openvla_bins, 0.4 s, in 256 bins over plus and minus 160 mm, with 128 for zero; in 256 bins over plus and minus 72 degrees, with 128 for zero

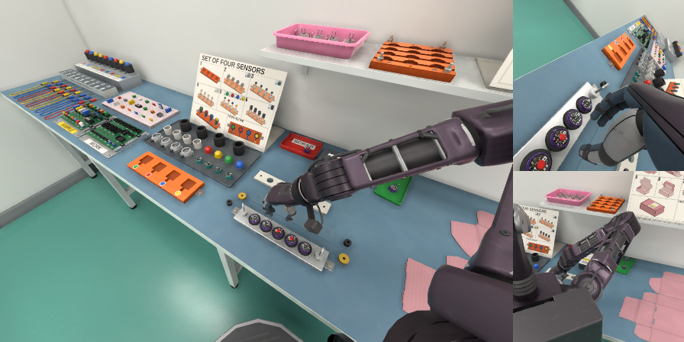R 59 112 502, 8 67 74, -88 -30 37, 32, tips 13 17 105, 20 61 105, 6 61 106, -8 34 55, -18 32 50. Base. Head -12 46. Camera 519, 0 -69 -72

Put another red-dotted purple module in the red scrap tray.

144 143 120 125 95 98 101 128 128 128 128 128 128 128 128 128 128 128 128 128 128 128 128 128 128 128 128
